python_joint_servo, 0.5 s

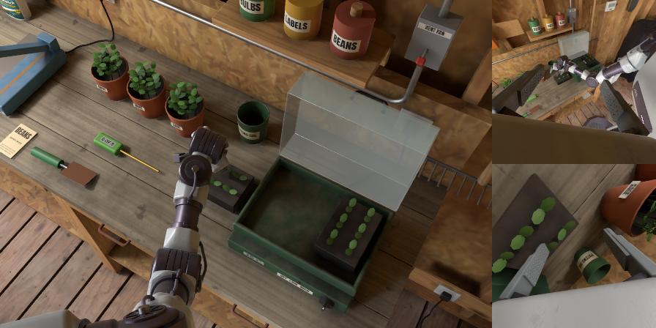R joints 31 2 22 73 12 -74 37, 656 -376 98, 47 -8 -88, 85 32 43, 102. L joints 86 59 -24 139 -59 28 -71, 353 79 628, 20 -90 -38, -96 -11 -25, 104. Torso joints 933. Camera -82 -305 1237, 51 -11 -85, -24 -97 -1
right.servo_j([0.540, 0.036, 0.390, 1.280, 0.217, -1.296, 0.647])
right.gripper.move(0.102)
left.servo_j([1.499, 1.029, -0.426, 2.429, -1.027, 0.491, -1.243])
left.gripper.move(0.104)
torso.move(0.933)

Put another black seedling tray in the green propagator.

right.servo_j([0.380, -0.048, 0.194, 1.505, 0.360, -1.352, 0.717])
right.gripper.move(0.104)
left.servo_j([1.501, 1.028, -0.428, 2.425, -1.030, 0.491, -1.246])
